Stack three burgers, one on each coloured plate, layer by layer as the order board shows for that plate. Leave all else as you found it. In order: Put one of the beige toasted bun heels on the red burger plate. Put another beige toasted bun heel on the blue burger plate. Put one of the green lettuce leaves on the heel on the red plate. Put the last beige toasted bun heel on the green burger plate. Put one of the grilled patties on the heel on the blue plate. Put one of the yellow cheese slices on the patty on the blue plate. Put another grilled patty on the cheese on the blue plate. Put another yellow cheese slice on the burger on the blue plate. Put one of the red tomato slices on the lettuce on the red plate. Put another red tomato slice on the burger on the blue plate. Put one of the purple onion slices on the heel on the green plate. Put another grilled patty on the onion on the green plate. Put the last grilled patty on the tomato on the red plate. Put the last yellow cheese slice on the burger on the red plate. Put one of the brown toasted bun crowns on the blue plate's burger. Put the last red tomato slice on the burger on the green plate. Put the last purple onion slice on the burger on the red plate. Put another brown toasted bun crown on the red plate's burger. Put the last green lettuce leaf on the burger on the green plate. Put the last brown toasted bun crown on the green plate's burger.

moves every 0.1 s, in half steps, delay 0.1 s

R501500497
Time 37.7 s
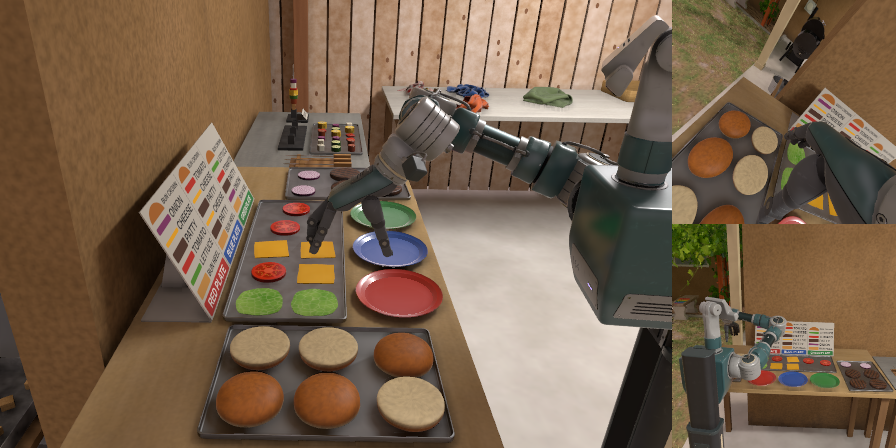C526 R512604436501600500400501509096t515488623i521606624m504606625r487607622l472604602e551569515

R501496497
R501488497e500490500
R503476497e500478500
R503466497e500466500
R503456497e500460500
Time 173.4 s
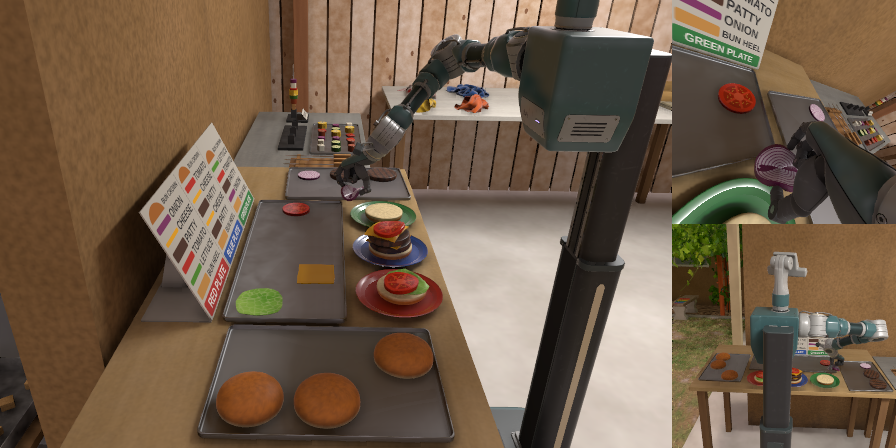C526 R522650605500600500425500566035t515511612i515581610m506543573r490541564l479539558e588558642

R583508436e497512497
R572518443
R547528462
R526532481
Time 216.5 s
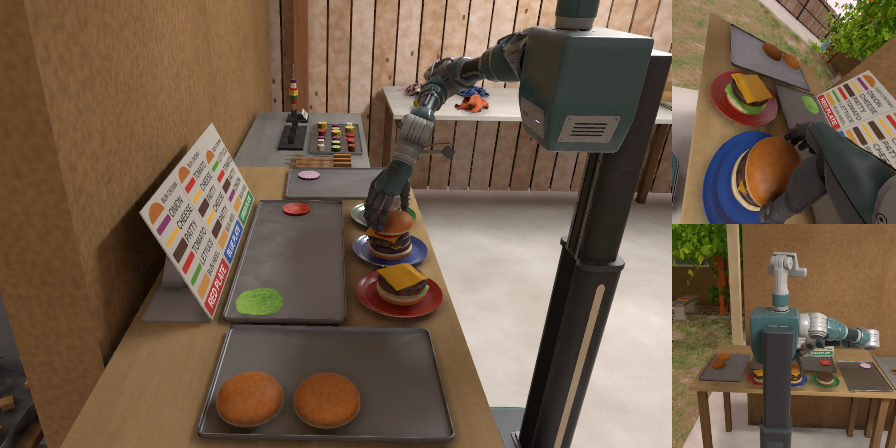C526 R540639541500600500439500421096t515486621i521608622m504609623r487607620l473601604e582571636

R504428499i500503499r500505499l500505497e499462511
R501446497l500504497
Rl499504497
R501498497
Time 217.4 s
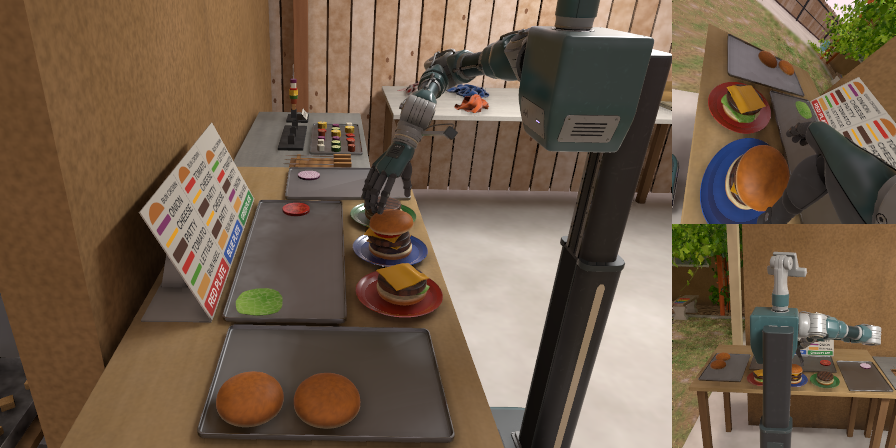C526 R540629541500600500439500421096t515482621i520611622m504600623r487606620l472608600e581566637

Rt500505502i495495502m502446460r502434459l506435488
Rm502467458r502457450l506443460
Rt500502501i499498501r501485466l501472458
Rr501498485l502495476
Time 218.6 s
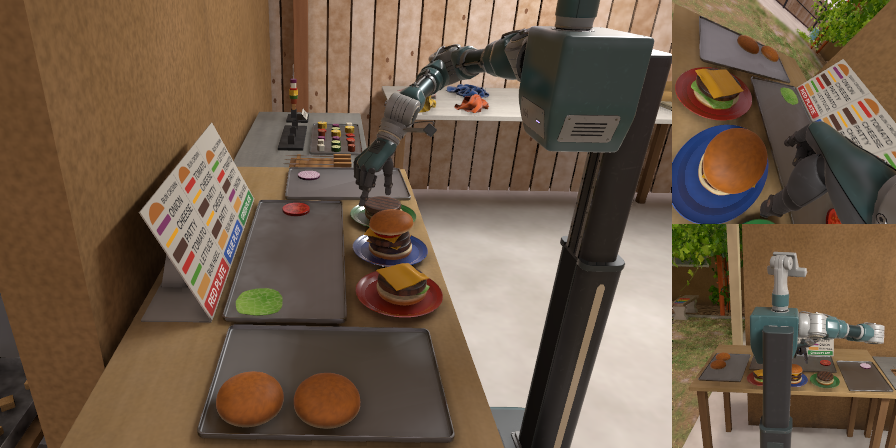C526 R523630557500600500428500431050t515501626i515589628m506544573r490540565l479539559e585562640

R424510570500522500500t500506501i500501500m500500499r500500499l500500499
R426516570502522499500t500513501i500493501m500500497r500500497l500500498
R428522569502522499500t501520501i500486501l501500497
R428526569501522502500m500500497r500500497l501501497
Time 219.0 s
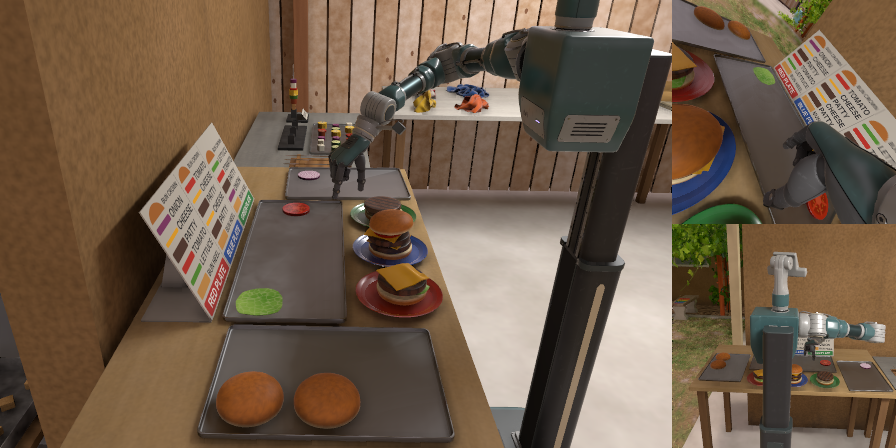C526 R507634572501600500418501443032t515515627i515580629m506544570r490540562l479539557e584562640

R429528569501524502500t500484498i500516497m500500504r500500503l500500503e483502493
R429528569501524502500i500520497m500500502r500500502l500500502
R427528567501522502500t500482498m500500504r500500502
R429530569502520499500r500500502l500500501
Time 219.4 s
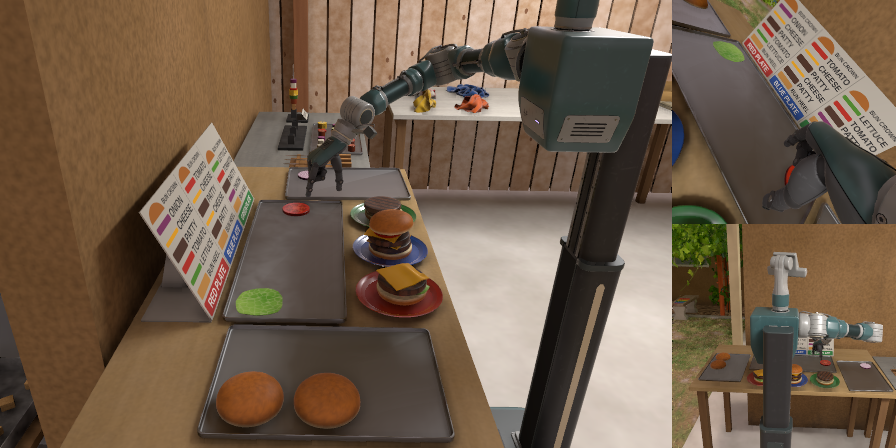C526 R491640586501600500410501457059t515497625i515598626m506543573r490540565l479539558e580564637

R431528566502520499500
R433524561501518502500
R449520550501516502500
R465514536501514502500
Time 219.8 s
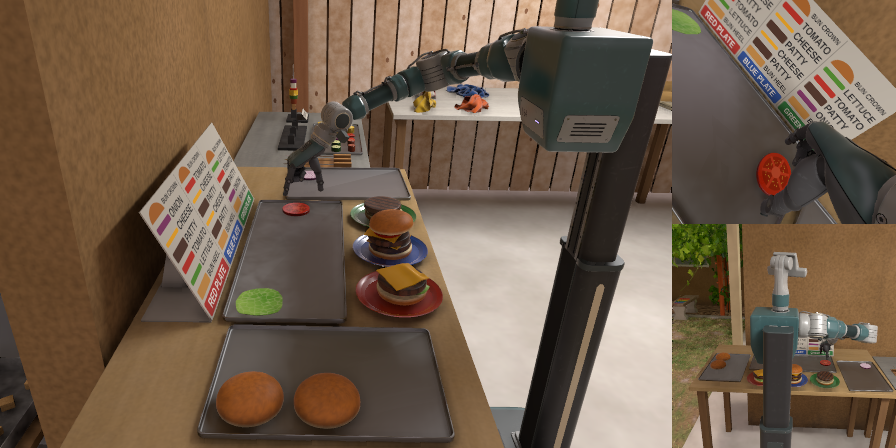C526 R479645597501600500405501468060t515496625i515599626m506543574r490540566l478539559e573567633

R483506518
hold
R501498497502502499500
hold
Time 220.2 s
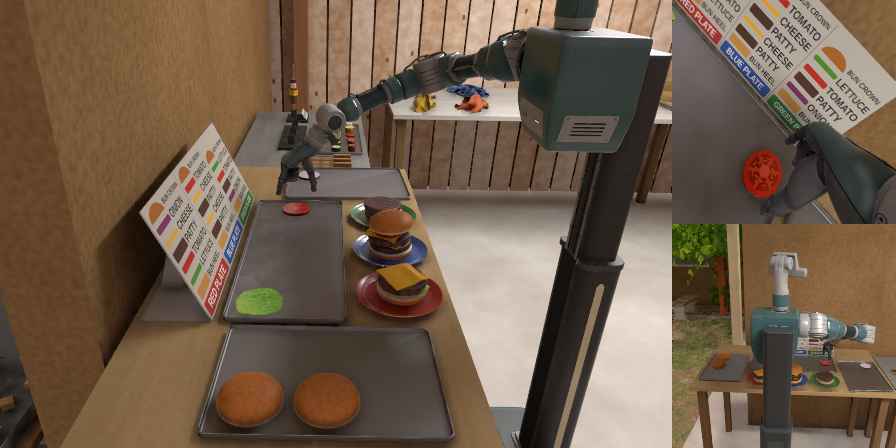C526 R476646600501600500404501472060t515496625i515599626m506543574r490540566l478539559e572568632

R503498495500500500500
hold
hold
R501516496
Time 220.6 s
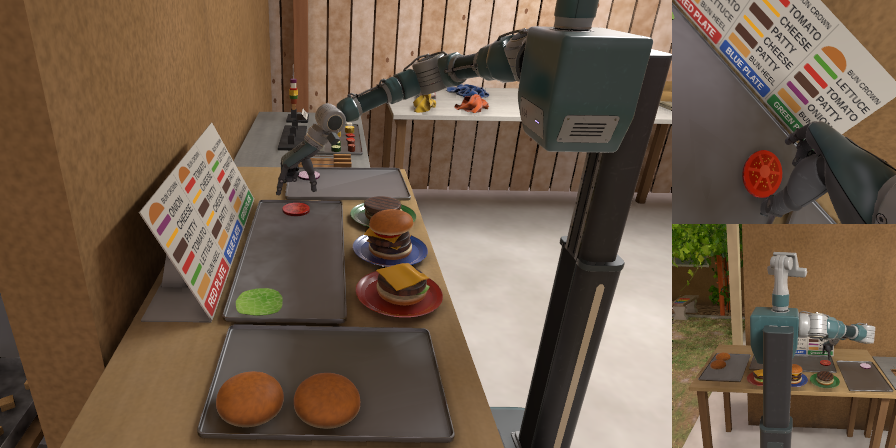C526 R476646600501600500404501472060t515496625i515599626m506543574r490540566l478539559e572568632

R500536494
R500552494
R501554496
R503544497
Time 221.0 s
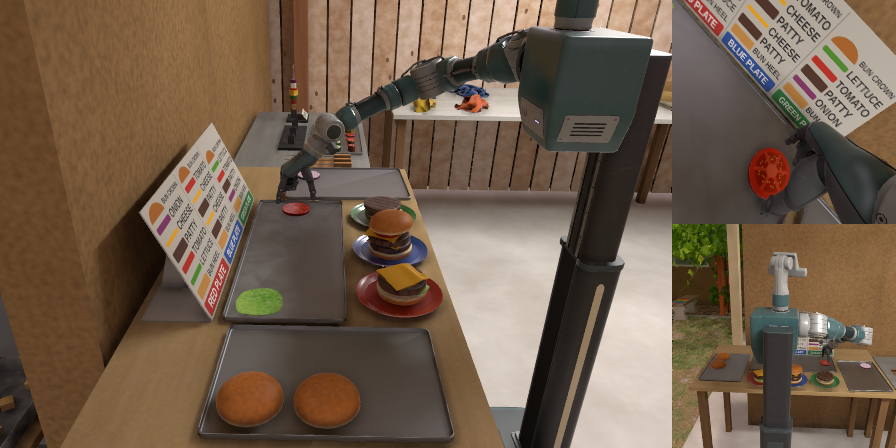C526 R476655599501600500404501472060t515496625i515599626m506543574r490540566l478539559e570573629

R503530497
R501514497
hold
R503500497
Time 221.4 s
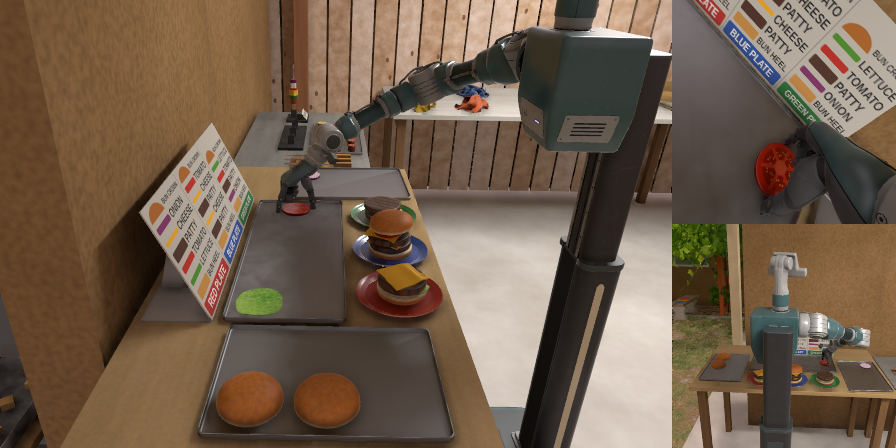C526 R476659599501600500404501472060t515495625i515599626m506543574r490540566l478539559e569575627

hold
Rt500502500i500498500
Rt500508500i500492500
Rt500510497i500488495
Rt500511491i500488492
Rt500511486i500491490
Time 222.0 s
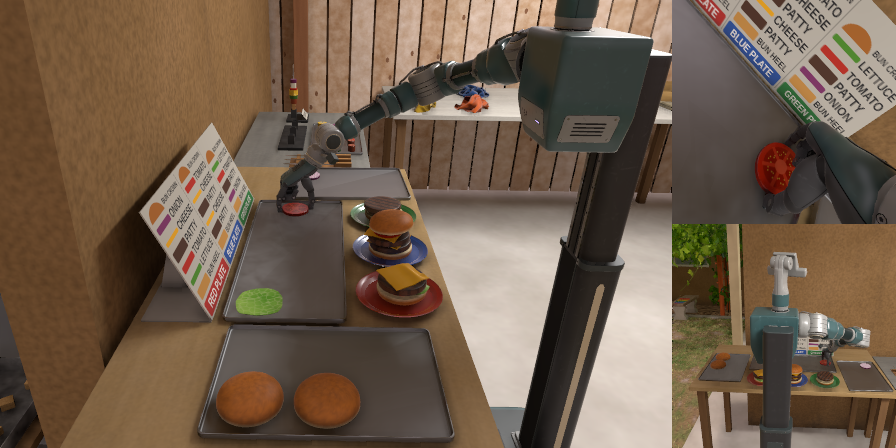C526 R476660599501600500404501472047t515504621i515589621m506543574r490540566l478539559e569575627

Rt500506497i500495498
Rt499506500i500490497m500500499r500500499
Rt500509499i501485495m500500497r500500497l501500497
Rt500513496i501483493
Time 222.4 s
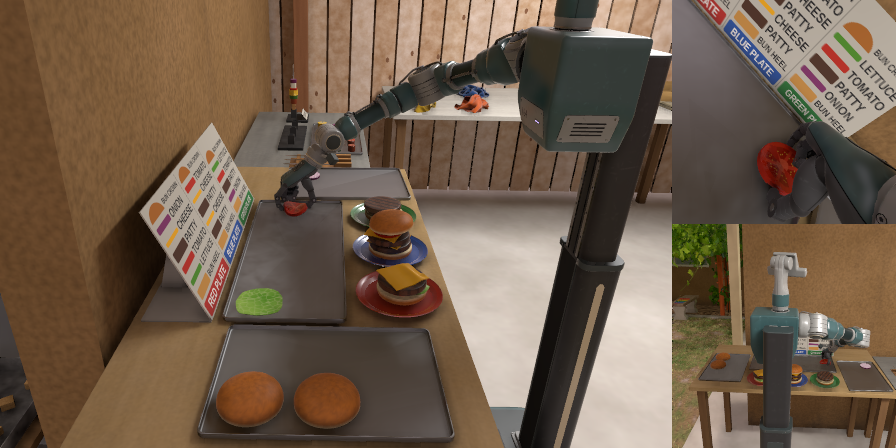C526 R476660599501600500404501472038t515510617i515584615m506544573r490540565l479539559e569575627

Ri501488496m500500497r500500497
R503502497t500508498m500500497r500500497l501500498
R503504497i501494499m500500497r500500497l501500498
R503506497m500500497r500500497l500500498
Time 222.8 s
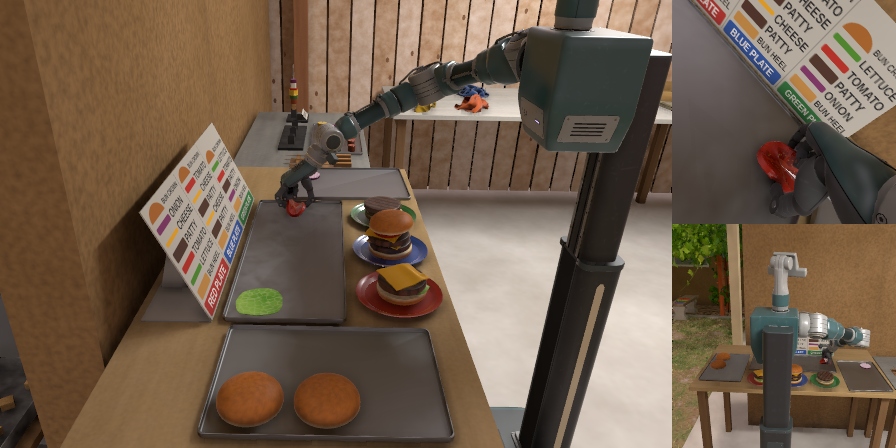C526 R476660599501600500404501472031t515514614i515577612m506544569r490540561l479539555e569575627

R503508497t501507498m500500497r500500497l500500498
R503510497i501496498m500500497l500500498
R504512499t501506498m500500497r500501498l500501498
R504512499t500505498i500498498m500500497
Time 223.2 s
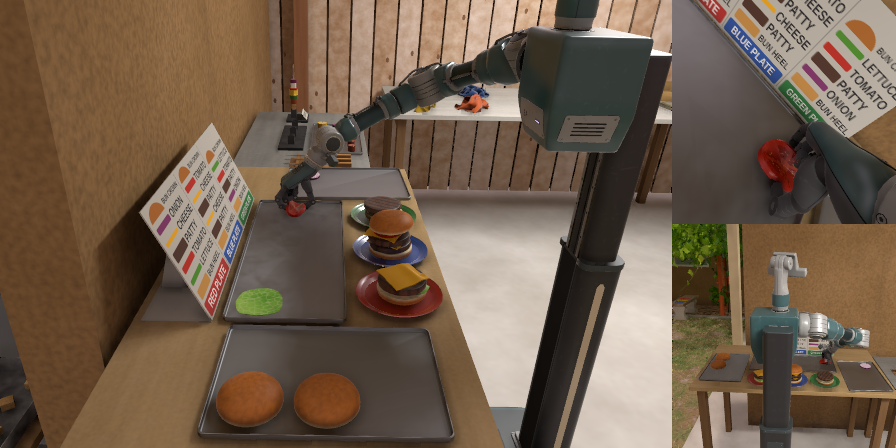C526 R476662599501600500404501472030t515514613i516575611m506544566r491540558l479540553e569576627

R503510497t500504499i500499499l500501499
Rt500503499i500500499m500500498r499501499l500501499
Rt500502499i500500499m500499500r499502500l500501500
R504504499500502500500t500502499i500501499m500499501r500501501l500500501
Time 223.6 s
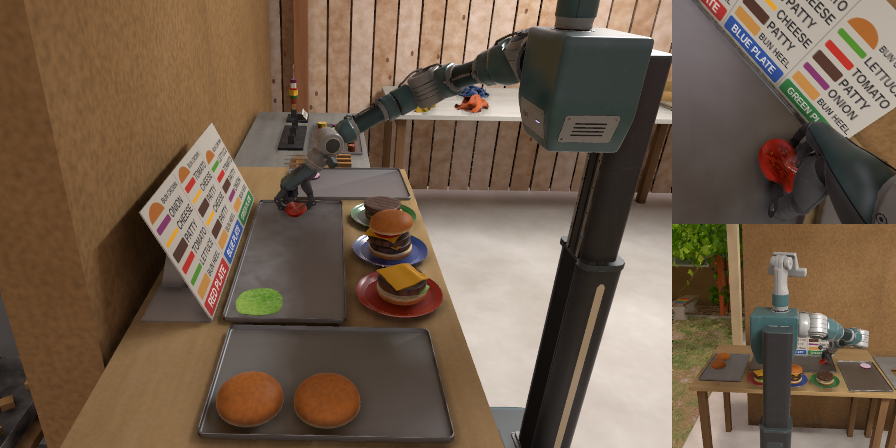C526 R476662599501600500404501472033t515513612i516577610m506545565r490541557l478541552e569576626

R506494498t500502499m500499503r500500503l500499503e499492503
R506480498m500499503r500499503
R504462499t500502500m500499503r500499503l501499503
R503452497m500499503r500500503
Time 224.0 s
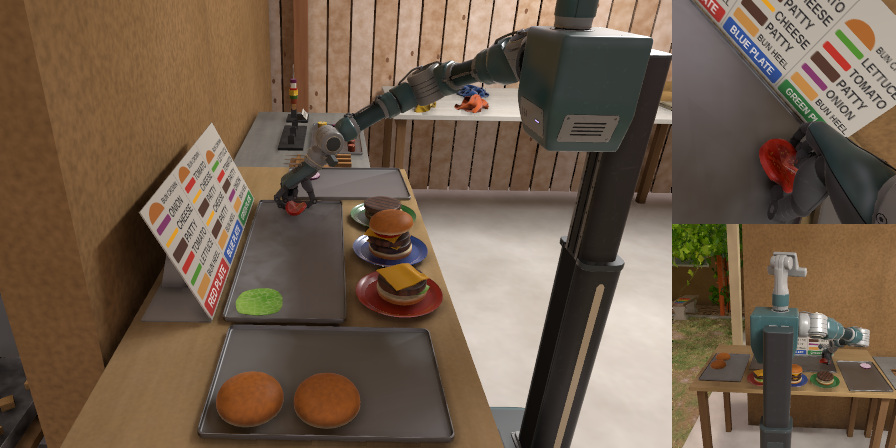C526 R476659599501600500404501472034t515512611i516579609m506544569r490541561l478540555e569574628

R503452495i500500499l501500502
R503462497m500500502r500500502l500500502
R501476497i500499500
Rm500500501
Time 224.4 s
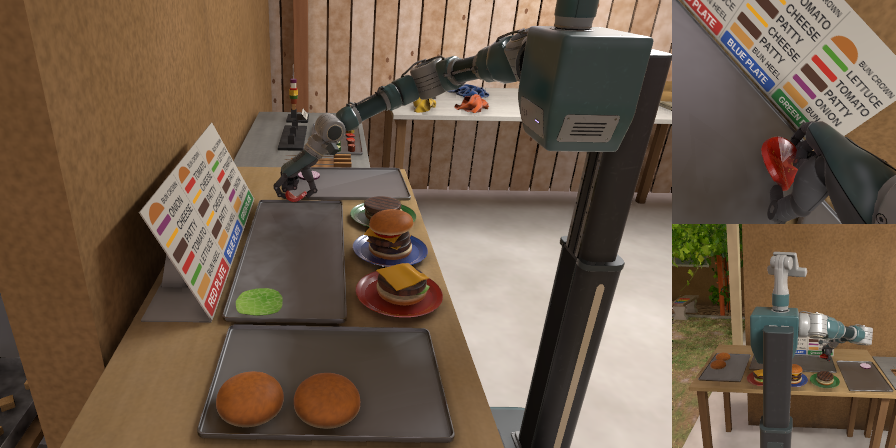C526 R476651599501600500404501472035t515511611i516580609m506544572r490541564l479540557e571571630

Rr500500501
Rm500500501
Rl500500501
R515498495500502500500
R537494492500508500500
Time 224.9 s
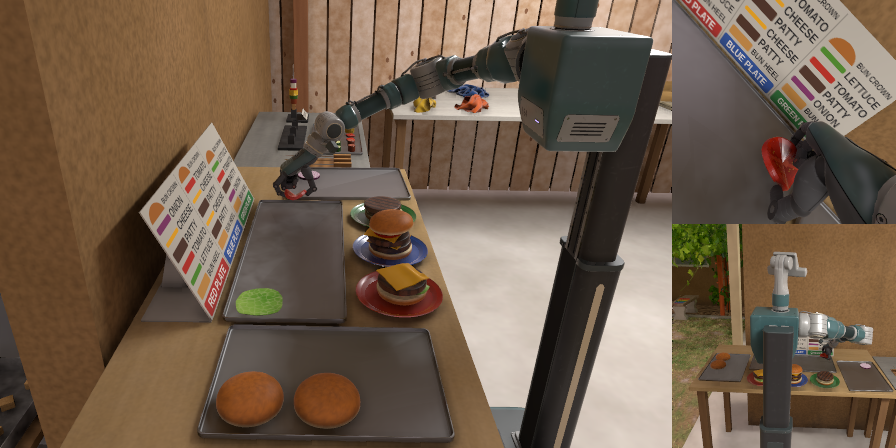C526 R476651599501600500404501473035t515511611i515580610m506544573r490541564l478540558e571570630

R566490490500514500500
R592486486501518502500
R608486484500520500500
R612486483500522500500
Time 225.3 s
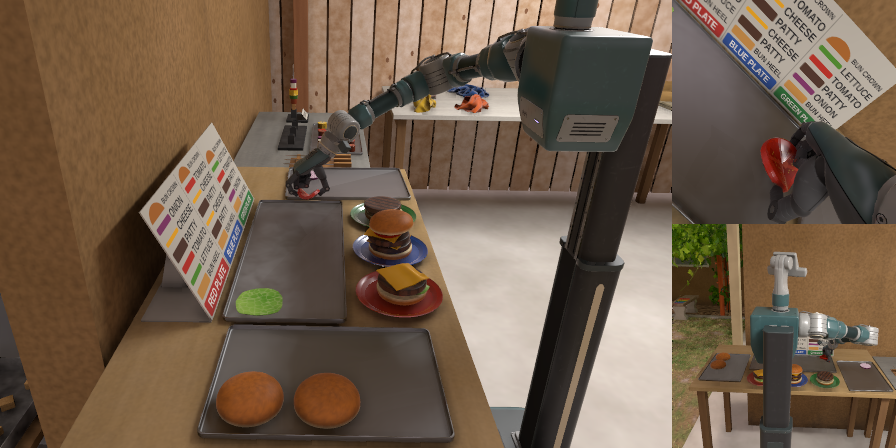C526 R494649597500600500401501484035t515511611i515580610m506544573r490541564l478540559e584567638

R612486481500522500500
R612486481500522500500
R612486481500522500500
R612486481500520500500
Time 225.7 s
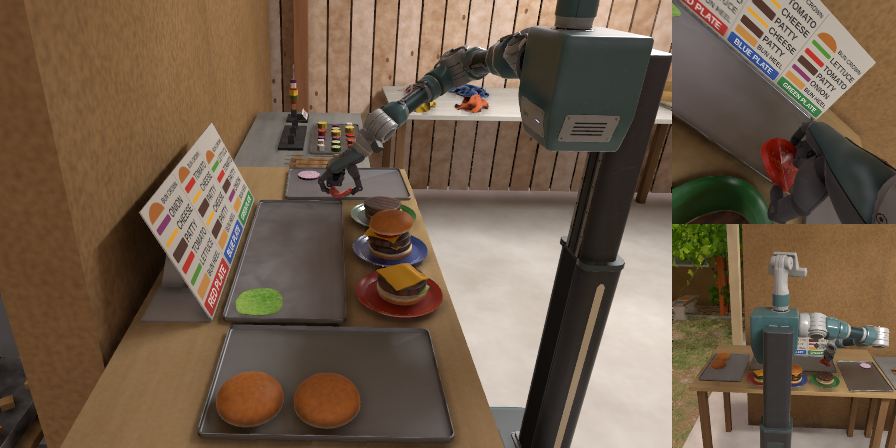C526 R517646594500600501400500500035t515511611i515580610m506544573r490541564l478540559e598562644

R610492482500518500500
R604502484499516498500
R584514486497512499500
R549526491
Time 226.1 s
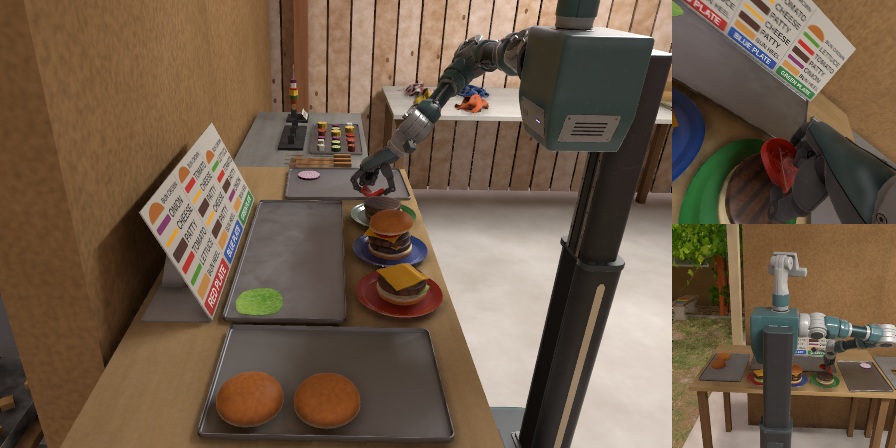C526 R537646591500600500401500512036t515511611i515580610m506544573r490541564l478540559e606557646

R522528495500502500500
hold
R502504499
hold
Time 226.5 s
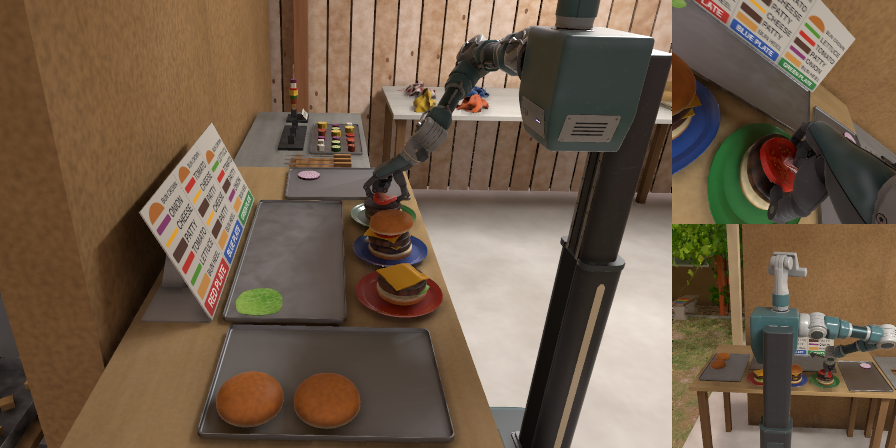C526 R540650591500600500401500513036t515511611i515580610m506544573r490541564l478540559e606558646

hold
R501494497t500501501i500499501
R501488497t501496508i499505510m500500501r500500501
R501476497t502490512i499513515l501499501
